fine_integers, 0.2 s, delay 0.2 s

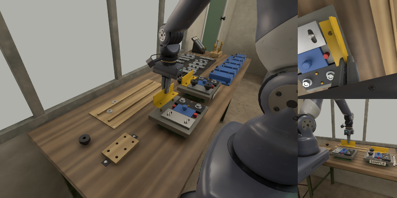R 424 -157 118, 0 0 -100, 100 -6 0, 3. Base. Camera 157 352 438, 48 -69 -54, -81 -58 2
42359,-15675,11826,-22840,-21561,-98,318,0,0,0

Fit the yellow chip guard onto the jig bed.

42145,-16029,11180,-22392,-22073,7,0,3,-1,-1
